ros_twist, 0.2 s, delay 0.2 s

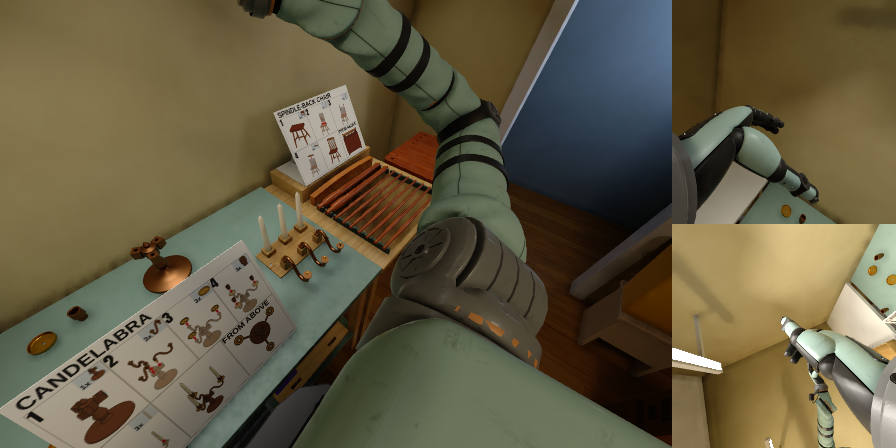R 380 -199 771, 19 66 72, 65 47 -60, 0, tips 54 80 67, 19 67 88, 4 71 93. L 468 221 618, 68 -58 -44, -69 -71 -13, 81, tips 13 10 103, 18 -89 104, 3 -89 105. Base. Head -54 45. Camera 55 -66 728, 39 -57 -72, -81 -59 3

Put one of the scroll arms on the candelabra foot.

right_twist: {linear: {x: 0.246, y: -0.387, z: -0.177}, angular: {x: 2.75, y: 0.86, z: 0.22}}
right_gripper: {position: 0.000}
right_thumb: {thumb_x: 0.000, thumb_y: 0.000, thumb_z: 0.000}
right_index: {index_x: 0.000, index_y: 0.000, index_z: 0.000}
right_middle: {middle_x: 0.000, middle_y: 0.000, middle_z: 0.000}
left_twist: {linear: {x: -0.002, y: 0.000, z: 0.001}, angular: {x: 0.00, y: 0.00, z: 0.00}}
left_gripper: {position: 0.081}
left_thumb: {thumb_x: 0.000, thumb_y: 0.000, thumb_z: 0.000}
left_index: {index_x: 0.000, index_y: 0.000, index_z: 0.000}
left_middle: {middle_x: 0.000, middle_y: 0.000, middle_z: 0.000}
cmd_vel: {linear: {x: 0.000, y: 0.000}, angular: {z: 0.00}}
head: {pan: 0.00, tilt: 0.00}
